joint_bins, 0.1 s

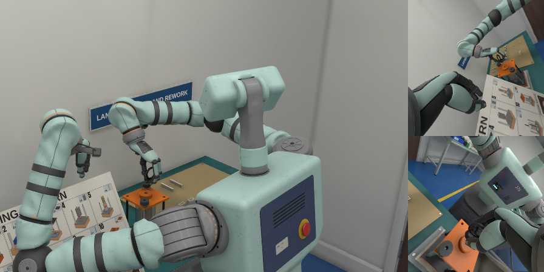R joints 99 36 -68 79 -105 140 21, 442 -53 203, 0 -1 -100, -100 6 0, 13, tips 13 26 104, 19 53 105, 5 50 105. L joints 60 52 8 123 139 -132 59, 426 200 323, 10 -14 -99, -58 80 -17, 9, tips 13 -29 105, 18 -50 105, 4 -50 106. Torso joints 202. Base. Camera -573 1013 957, 57 -73 -39, -78 -63 5

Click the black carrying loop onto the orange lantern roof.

127 125 128 127 128 126 130 0 128 128 128 128 128 128 128 128 128 128 128 128 128 128 128 128 26 128 128 128 128 128 128 128 128 128 128 128 128 128
